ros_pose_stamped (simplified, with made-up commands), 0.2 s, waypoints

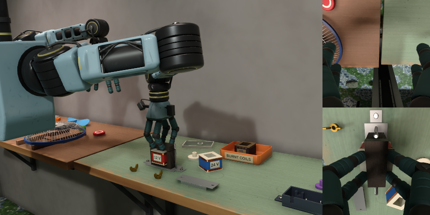R 392 -244 74, 0 0 -100, 100 0 0, 25, tips 19 -20 130, 19 21 131, -19 21 131, -19 -20 131. L 440 79 226, 0 0 -100, 0 -100 0, 112, tips 19 66 131, 19 -66 131, -19 -66 131, -19 66 131. Base. Camera -332 -894 367, 73 65 -18, 65 -75 -6
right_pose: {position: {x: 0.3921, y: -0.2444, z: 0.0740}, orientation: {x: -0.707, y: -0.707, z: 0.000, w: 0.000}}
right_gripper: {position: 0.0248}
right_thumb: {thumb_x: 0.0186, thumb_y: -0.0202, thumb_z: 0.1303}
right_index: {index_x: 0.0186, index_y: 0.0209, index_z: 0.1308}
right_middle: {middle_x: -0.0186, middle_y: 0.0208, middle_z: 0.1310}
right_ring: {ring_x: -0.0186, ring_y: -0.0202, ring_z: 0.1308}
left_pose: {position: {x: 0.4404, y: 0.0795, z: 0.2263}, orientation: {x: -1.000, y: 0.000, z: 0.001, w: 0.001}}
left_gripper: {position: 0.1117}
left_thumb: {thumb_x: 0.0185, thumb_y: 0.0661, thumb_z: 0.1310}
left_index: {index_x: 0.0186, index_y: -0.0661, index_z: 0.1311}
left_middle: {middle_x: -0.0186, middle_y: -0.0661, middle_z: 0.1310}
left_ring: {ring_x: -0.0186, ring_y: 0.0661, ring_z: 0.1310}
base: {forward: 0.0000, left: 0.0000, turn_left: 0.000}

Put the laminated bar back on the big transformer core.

right_pose: {position: {x: 0.3922, y: -0.2442, z: 0.0724}, orientation: {x: -0.707, y: -0.707, z: 0.000, w: 0.000}}
right_gripper: {position: 0.0098}
right_thumb: {thumb_x: 0.0185, thumb_y: -0.0051, thumb_z: 0.1253}
right_index: {index_x: 0.0186, index_y: -0.0031, index_z: 0.1203}
right_middle: {middle_x: -0.0186, middle_y: -0.0031, middle_z: 0.1206}
right_ring: {ring_x: -0.0186, ring_y: 0.0032, ring_z: 0.1205}
left_pose: {position: {x: 0.4404, y: 0.0795, z: 0.2262}, orientation: {x: -1.000, y: 0.000, z: 0.001, w: 0.001}}
